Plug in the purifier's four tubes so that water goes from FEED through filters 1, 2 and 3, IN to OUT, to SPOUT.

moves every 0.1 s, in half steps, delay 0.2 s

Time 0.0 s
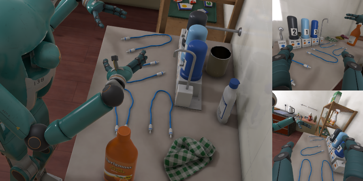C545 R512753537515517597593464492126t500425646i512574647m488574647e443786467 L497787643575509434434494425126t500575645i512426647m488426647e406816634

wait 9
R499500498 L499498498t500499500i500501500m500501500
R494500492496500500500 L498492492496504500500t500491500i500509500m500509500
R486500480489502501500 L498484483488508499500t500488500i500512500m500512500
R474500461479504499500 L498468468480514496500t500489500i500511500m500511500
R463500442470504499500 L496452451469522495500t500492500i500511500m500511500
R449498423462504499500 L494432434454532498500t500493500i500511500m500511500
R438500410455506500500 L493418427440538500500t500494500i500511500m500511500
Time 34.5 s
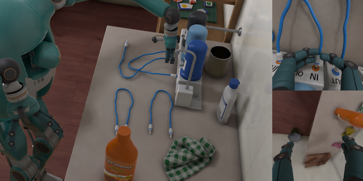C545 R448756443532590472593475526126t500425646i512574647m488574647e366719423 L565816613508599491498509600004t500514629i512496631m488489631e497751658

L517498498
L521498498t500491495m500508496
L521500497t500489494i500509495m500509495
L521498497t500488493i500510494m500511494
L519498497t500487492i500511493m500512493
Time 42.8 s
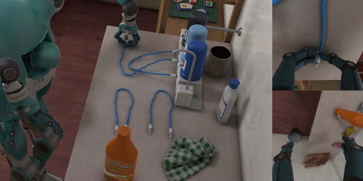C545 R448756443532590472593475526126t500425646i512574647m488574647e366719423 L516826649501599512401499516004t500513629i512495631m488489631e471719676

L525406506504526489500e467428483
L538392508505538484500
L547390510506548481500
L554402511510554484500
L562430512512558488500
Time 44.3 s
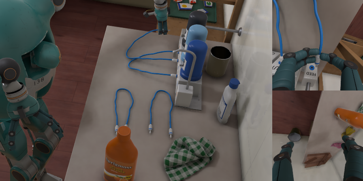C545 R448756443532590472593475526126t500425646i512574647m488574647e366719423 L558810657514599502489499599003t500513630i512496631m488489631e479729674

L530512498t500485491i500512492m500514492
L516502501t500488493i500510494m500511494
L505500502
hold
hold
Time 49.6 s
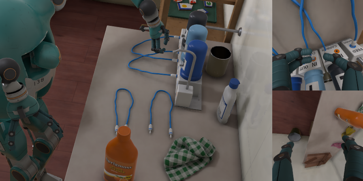C545 R448756443532590472593475526126t500425646i512574647m488574647e366719423 L557805620544590501544477587026t500522629i512479630m488479630e482732672

L453500382511544495500
L455500382510544497500
L455500382509544500500
L455502382508544503500
L456502383510544506500
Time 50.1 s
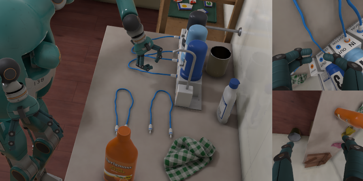C545 R448756443532590472593475526126t500425646i512574647m488574647e366719423 L544805588549587491573465559026t500522629i512479630m488479630e491744665

L456504383512544510500
L455506382513546514500
L457508381514546515500
L458510383515546522500
L458514383516546528500
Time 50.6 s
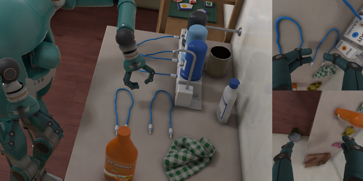C545 R448756443532590472593475526126t500425646i512574647m488574647e366719423 L533806559538591483591467525026t500522629i512479630m488479630e506755643

L459516384515546531500
L461520390512544530500
L469530415510536524500
L480540441506524517500
L490540470502512508500
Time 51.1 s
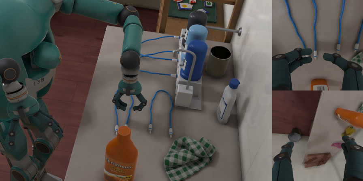C545 R448756443532590472593475526126t500425646i512574647m488574647e366719423 L520811526504599487597493477026t500522629i512479630m488479630e513759610

L497528490
L500514500
hold
hold
L503508501
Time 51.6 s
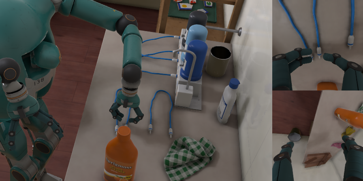C545 R448756443532590472593475526126t500425646i512574647m488574647e366719423 L518818520498599488595498469026t500522629i512479630m488479630e512762601

L504516500500498500500
L506524499
L510528497500496500500
L509528500
L506522499500496500500
L510514497498496501500
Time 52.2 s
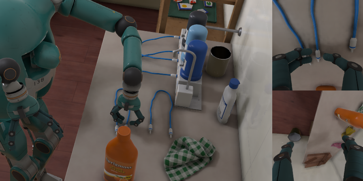C545 R448756443532590472593475526126t500425646i512574647m488574647e366719423 L519823520498599488596498471026t500522629i512479630m488479630e511765600

L514508497500494500500
L514506497500494500500
L510506497500496500500
hold
hold
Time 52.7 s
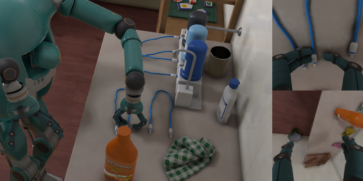C545 R448756443532590472593475526126t500425646i512574647m488574647e366719423 L522827519498599488597499475026t500522629i512479630m488479630e511766599

L500502500i500500501
hold
Lt500495500i500503501
L494500501i500505500
L489500501i500505500
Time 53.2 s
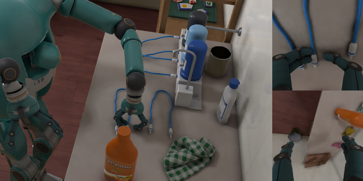C545 R448756443532590472593475526126t500425646i512574647m488574647e366719423 L523827519498599488597499476026t500522629i512479630m488479630e511766599

L492500502t500497500i500505500
Li500505500
Lt500498500i500505500
Lt500497500i500505500
Lt500497500i500505500
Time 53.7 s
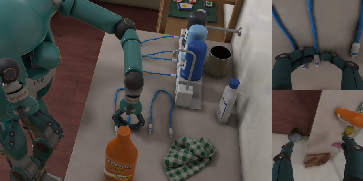C545 R448756443532590472593475526126t500425646i512574647m488574647e366719423 L521827519498599488597499476017t500516629i512486630m488479630e511767600

Lt500497500i500505500
Lt500502500i500505500
Li500505500
Li500506500
Li500506500
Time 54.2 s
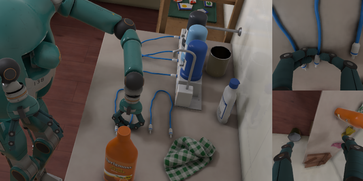C545 R448756443532590472593475526126t500425646i512574647m488574647e366719423 L521827519498599488597499476011t500513630i512492631m488479630e511767600

Lt500499499i500501499
Lt500494497i500503497m500504499
Lt500491495i500506495m500507497
Lt500493497i500505496m500505498
Li500504497m500503499
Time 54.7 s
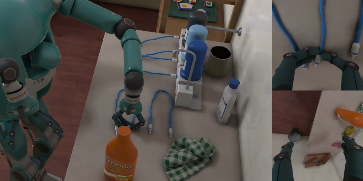C545 R448756443532590472593475526126t500425646i512574647m488574647e366719423 L521827519498599488597499476010t500515629i512496631m488480630e511767600

Li500505497
Lt500495498i500506497m500503499
L500498500t500494497m500504499
L500490500t500493497i500507496m500505499
L501474502499498498500t500493496i500508495
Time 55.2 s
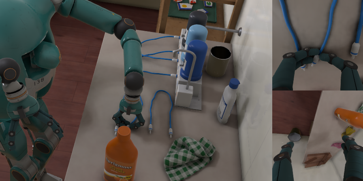C545 R448756443532590472593475526126t500425646i512574647m488574647e366719423 L521827519498599488597499476006t500512628i512496631m488482629e511767600

L503452510498494496500t500492496m500506498
L506432522497488495500i500509495m500506497
L510414544496478487500t500491495m500507497
L516404564493468481500i500510494
L520402577489462478500t500490494i500511494m500508497
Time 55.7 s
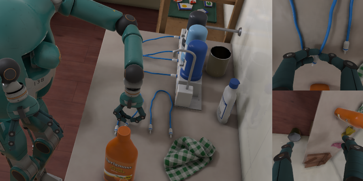C545 R448756443532590472593475526126t500425646i512574647m488574647e366719423 L522817521502599487598496480005t500512629i512496631m488483630e512762603

L520404582486460480500i500511493
L521408583484458481500t500489493i500511493m500509496e489448592
L523414589484456481500t500488492i500512492
L525422597483454484500t500487492m500510495
L528438607483450488500i500513492
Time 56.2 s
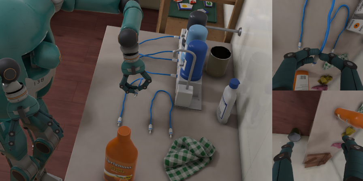C545 R448756443532590472593475526126t500425646i512574647m488574647e366719423 L527794539523595481597479512005t500512629i512497632m488483630e513750626

L531456614485446492500t500486491i500513491m500510495
L533472617484444495500i500514490m500511495
L535494621484444499500t500485490
L538510622486444503500i500515490m500512495
L537524620483444506500t500484489m500512494
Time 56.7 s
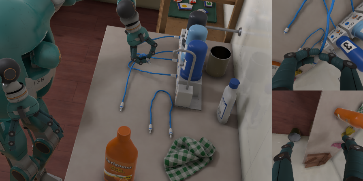C545 R448756443532590472593475526126t500425646i512574647m488574647e366719423 L536776570545588484574473561004t500511630i512497632m488484630e502739652

L536532618480446510500i500516489
L533542617475450517500
L534550615470452521500
L534558610467454527500
L533562604464460531500
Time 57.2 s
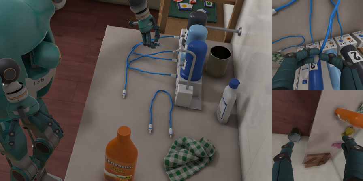C545 R448756443532590472593475526126t500425646i512574647m488574647e366719423 L545782599545589491540489591004t500511630i512497632m488484630e482727672

L531566599464462536500m500512494
L530568592466464539500
L532570583468468538500e529566495
L536570574471472536500t500483488e542584486
L538560550482480527500e547584477
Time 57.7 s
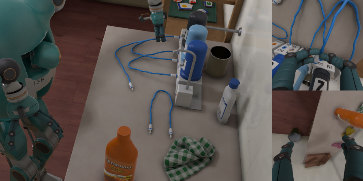C545 R448756443532590472593475526126t500425646i512574647m488574647e366719423 L554800629521594474495528596004t500512630i512497632m488484630e476725675

L539548525489488514500m500512494e540566472
L531534509e532546475
L523520502501498502500
L513512498
hold
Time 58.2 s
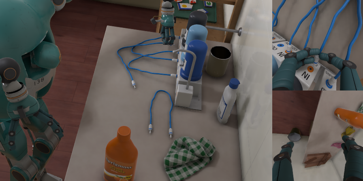C545 R448755443532590472593475526126t500425646i512574647m488574647e366719423 L563814640507592460474540588003t500512631i512498632m488485629e487744669

L501500502
hold
hold
hold
hold
hold
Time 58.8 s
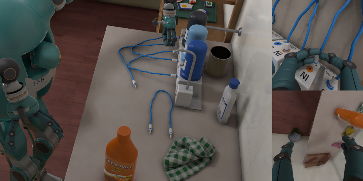C545 R448756443532590472593475526126t500425646i512574647m488574647e366719423 L565816640507592461473539588003t500512631i512498632m488485629e488746668

L504500500500506496500
L509500500499512489500
L514500497498516487500
L517498498498516487500
L517498498500510491500
L514500497
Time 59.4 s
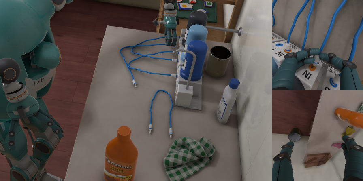C545 R448756443532590472593475526126t500425646i512574647m488574647e366719423 L567816640510591460482541590003t500512631i512498632m488485629e488746668

L516500497
L517500498
L519500497
L519500497
L521500498
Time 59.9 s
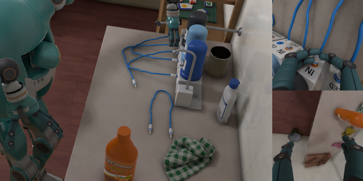C545 R448756443532590472593475526126t500425646i512574647m488574647e366719423 L571815639511591460488541590003t500512631i512498632m488485629e491749665

L523502497499500498500
Lm500511496
L517500498
hold
hold
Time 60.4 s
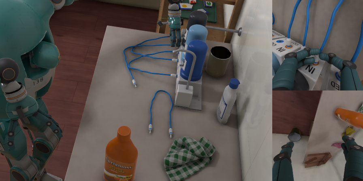C545 R447756443532590472593475526126t500425646i512574647m488574647e366719423 L572815639511591460488541590003t500512631i512498632m488486628e493750662

L509500500
L503500501
L500500500
L498500501
hold
Lt500482487
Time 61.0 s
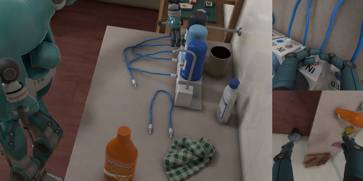C545 R448756443532590472593475526126t500425646i512574647m488574647e366719423 L572815639512591460488542590003t500512631i512498632m488486628e492749664

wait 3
L497502499
hold
L498502501
hold
Lt500483487
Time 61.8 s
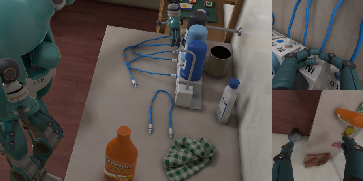C545 R448756443532590472593475526126t500425646i512574647m488574647e366719423 L572815640512591460488541590000t500511631i512497632m488492625e492749664

L498500496t500483487m500502501
Li500516489
L501500497t500489491i500509492m500497503
L503500496t500500496i500496496m500490505
Lt500509498i500487497m500486506
